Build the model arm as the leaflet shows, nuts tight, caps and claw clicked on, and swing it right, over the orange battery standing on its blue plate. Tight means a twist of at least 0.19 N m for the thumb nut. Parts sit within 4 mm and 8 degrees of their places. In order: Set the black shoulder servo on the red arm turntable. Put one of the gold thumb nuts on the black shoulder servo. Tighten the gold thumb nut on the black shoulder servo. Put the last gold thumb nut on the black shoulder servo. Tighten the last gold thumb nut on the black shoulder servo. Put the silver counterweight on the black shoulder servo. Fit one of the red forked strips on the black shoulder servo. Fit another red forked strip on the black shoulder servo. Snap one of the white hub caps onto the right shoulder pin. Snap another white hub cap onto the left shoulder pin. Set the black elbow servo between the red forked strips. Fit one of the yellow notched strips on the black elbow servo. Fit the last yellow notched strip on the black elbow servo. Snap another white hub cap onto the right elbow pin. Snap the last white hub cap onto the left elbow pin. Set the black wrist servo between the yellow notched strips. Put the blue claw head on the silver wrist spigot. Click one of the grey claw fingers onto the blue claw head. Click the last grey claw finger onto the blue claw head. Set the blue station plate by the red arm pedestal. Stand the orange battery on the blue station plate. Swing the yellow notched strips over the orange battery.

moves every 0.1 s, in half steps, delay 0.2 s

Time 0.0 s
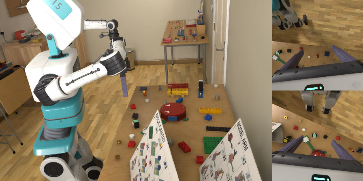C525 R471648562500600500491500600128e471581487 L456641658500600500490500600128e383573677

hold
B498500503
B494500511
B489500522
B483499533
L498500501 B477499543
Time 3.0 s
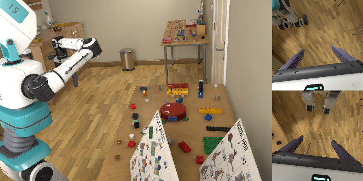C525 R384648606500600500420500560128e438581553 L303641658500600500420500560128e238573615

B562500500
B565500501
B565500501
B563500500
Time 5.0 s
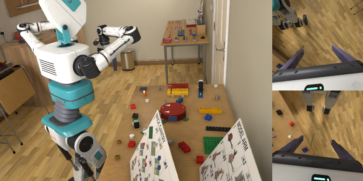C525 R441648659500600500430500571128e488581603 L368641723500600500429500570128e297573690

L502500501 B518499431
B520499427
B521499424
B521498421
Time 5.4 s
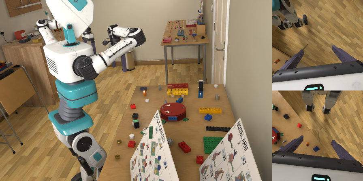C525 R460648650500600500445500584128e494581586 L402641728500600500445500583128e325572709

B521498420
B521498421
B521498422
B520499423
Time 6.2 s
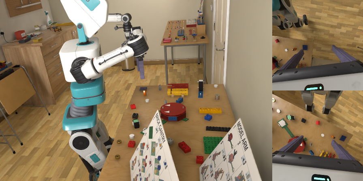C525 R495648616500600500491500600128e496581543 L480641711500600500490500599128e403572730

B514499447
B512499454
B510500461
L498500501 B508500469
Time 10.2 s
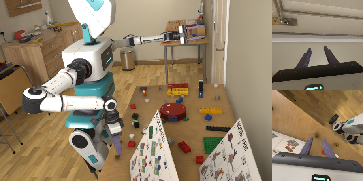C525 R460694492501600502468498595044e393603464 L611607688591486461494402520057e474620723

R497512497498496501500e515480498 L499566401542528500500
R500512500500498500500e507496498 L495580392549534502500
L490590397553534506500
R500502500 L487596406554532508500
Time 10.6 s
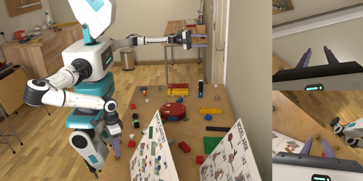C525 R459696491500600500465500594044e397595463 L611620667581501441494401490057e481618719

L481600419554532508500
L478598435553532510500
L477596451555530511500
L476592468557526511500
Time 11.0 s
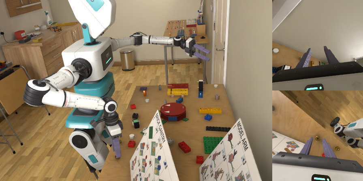C525 R459697490500600500465500594044e398595463 L607642647563532429491412453057e491614712

L476588484557524513500
L475580499556522515500
L478570512556520515500
L480560525557518513500
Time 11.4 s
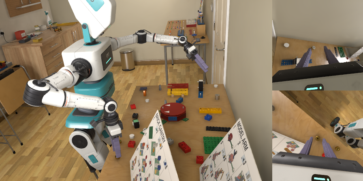C525 R459697490500600500465500594044e398595463 L602662641545566439484439422057e499608702

L482548538557514513500
L485536548555510512500
L490524547549508511500e520470449
L492518541539506510500
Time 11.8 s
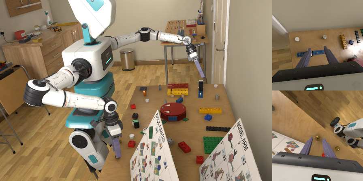C525 R459697491500600500465500594044e398595463 L598674648531590469478475406057e505602692

L496516528527502506500
L499518516516500503500
hold
L499504502
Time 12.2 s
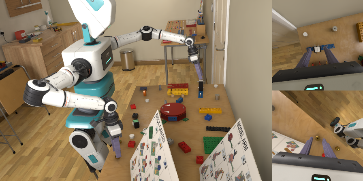C525 R459697490500600500465500594044e398595463 L597679656525596492475499403057e509598683

hold
hold
L498516499
L497532497499498502500
L501542498
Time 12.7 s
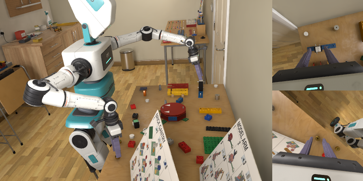C525 R459697491500600500465500594044e398595463 L597680656525596493475500403057e509598682

L505540497500500500500
L504538499
L503530497
L502516499
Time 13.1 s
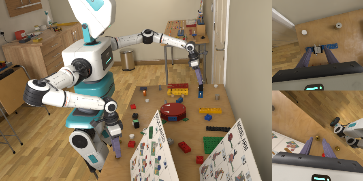C525 R459697491500600500465500594044e398595463 L597689656524597494476500403057e510603680

hold
L500500500
hold
L502500501500500500460
L502500501500500500460
L500500500500500500460
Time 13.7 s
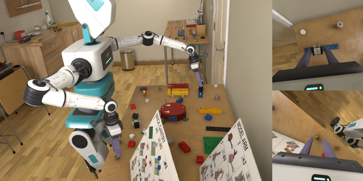C525 R459697490500600500465500594044e398595463 L597692656525597494476500403057e511606679

hold
L500500500500500500460
L500500500500500500490
L498496499500500500490
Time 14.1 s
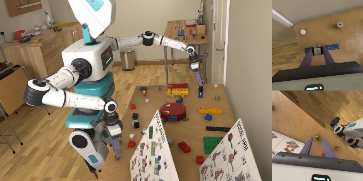C525 R459697490500600500465500594044e398595463 L597692656525597494476500403039e511606679

L499478498500494500490
L495460494500488500500
L485454481500478500500
L474456467500470500500
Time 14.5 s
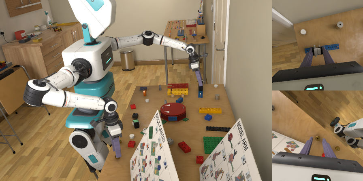C525 R459697491500600500465500594044e398595463 L597690656525597494478500403039e510604679

L459456448500462500500e495456503
L448458432500456500500
L439462419499452502500e497462482
L431464410499448502500e504470468
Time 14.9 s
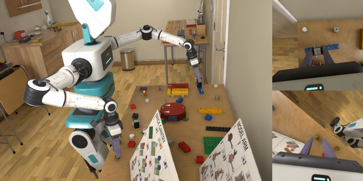C525 R459697491500600500465500594044e398595463 L591681648526597500499500400039e509595681

L428468405499448502500e504466451
L425472402499448502500
L423478401499446502500
L424482400500446500500
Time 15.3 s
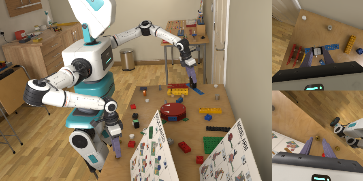C525 R459697491500600500465500594044e398595463 L577673629524597510537500407039e509586674

L422484399500448500500
L422488399500446500500
L421496401498444501500
L425504404498444501500
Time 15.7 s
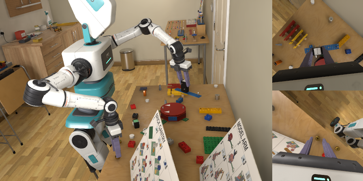C525 R459697491500600500465500594044e398595463 L559668607518597518570500429039e509581656

L434512415500448500500
L446522431500452500500
L465530458500464500500
L483534480498476499500
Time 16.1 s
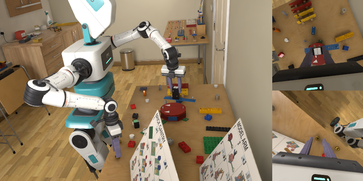C525 R459697490500600500465500594044e398595463 L543669586509597524593500464039e507583636

L496522493498488499500
L501506498
hold
hold
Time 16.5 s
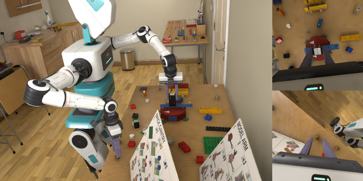C525 R459697491500600500465500594044e398595463 L537675580504597525599500484039e506587629

hold
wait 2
L501498504500498500500
L501502504
L501506502
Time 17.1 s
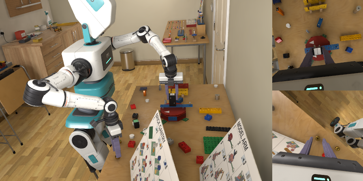C525 R459697490500600500465500594044e398595463 L538675580504597525599500484039e506587629

L500508500
L500508500
L500508500
L500508500
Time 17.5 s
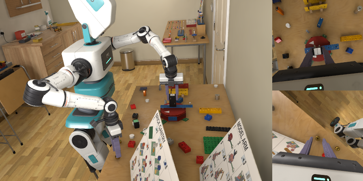C525 R459697490500600500465500594044e398595463 L538677581504597525599500484039e507588630

L500508500
L500508500
L500508500
L500508500
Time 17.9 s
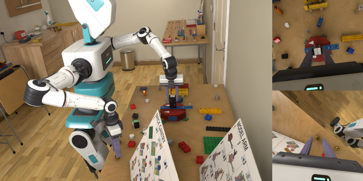C525 R459697490500600500465500594044e398595463 L538679581504597525599500484039e507589629

L500506500
hold
hold
L500502500499500502510
R500500500 L500500500
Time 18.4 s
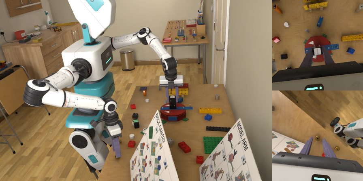C525 R459697490500600500465500594044e398595463 L538680581504597525599500484039e507590629

hold
L500500500500500500500
hold
hold
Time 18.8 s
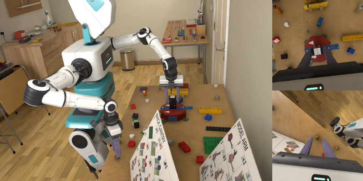C525 R459697491500600500465500594044e398595463 L538680581504597525599500484049e507590629

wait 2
R500512500
R500524500
R499528502
R498524501
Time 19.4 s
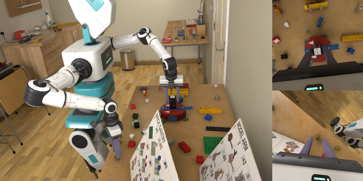C525 R459698490500600500465500594044e398595463 L538680581504597525599500484049e507590629

R500514500
hold
hold
hold
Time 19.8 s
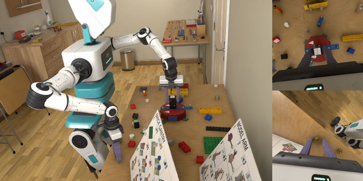C525 R459703491500600500465500594044e400598462 L538680581504597525599500484049e507590629

R498500499500500500460
R500500500500500500460
R500500500500500500460
hold
R500500500500500500462
hold
R499490502 L500488500
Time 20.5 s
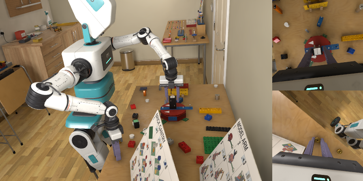C525 R459703491500600500465500594025e400598462 L538680581504597525599500484049e507590629

R501474502 L500468500
R510460514500502500500 L502450501500504500500
R524454532500504500500 L505440504502508499500
R537456551500506500500 L517446512507518498500
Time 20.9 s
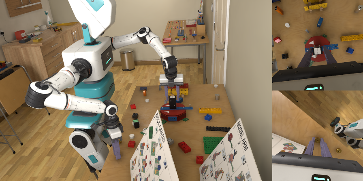C525 R459700491500600500465500594025e399597463 L538677581504597525599500484049e507588629

R545462566502506501500 L537462524513530498500
R549468573502506501500 L566482539518544495500
R549474571500506500500 L593500553521556492500
R551478572500506500500 L611514563521560487500e507500517
